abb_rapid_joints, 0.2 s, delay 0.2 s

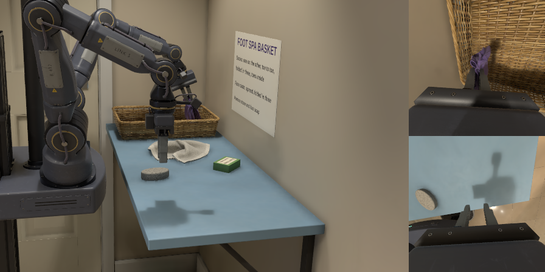R joints 7 -7 -9 119 -24 63 0, 302 -343 132, 0 -1 -100, -10 -100 1, 31. L joints 26 28 7 78 -25 45 -107, 573 454 118, 39 10 -92, -92 10 -38, 9. Torso joints 406. Base. Camera 49 -1615 538, 27 93 -26, 96 -27 4
T_ROB_R: MoveAbsJ [6.7,-6.6,-8.7,119.3,-23.5,63.3,0.2], vmax, fine, tool0;
T_ROB_R: g_MoveTo 31.2;
T_ROB_L: MoveAbsJ [25.7,27.5,6.6,78.2,-24.6,45.2,-106.6], vmax, fine, tool0;
T_ROB_L: g_MoveTo 8.6;
Set_torso [405.8];
Set_base [0.0,0.0,0.0];

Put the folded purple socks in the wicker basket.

T_ROB_R: MoveAbsJ [-3.4,4.5,3.2,117.7,-23.2,62.1,27.1], vmax, fine, tool0;
T_ROB_L: MoveAbsJ [28.6,28.2,4.9,88.2,-26.3,33.6,-105.9], vmax, fine, tool0;
T_ROB_L: g_MoveTo 4.2;
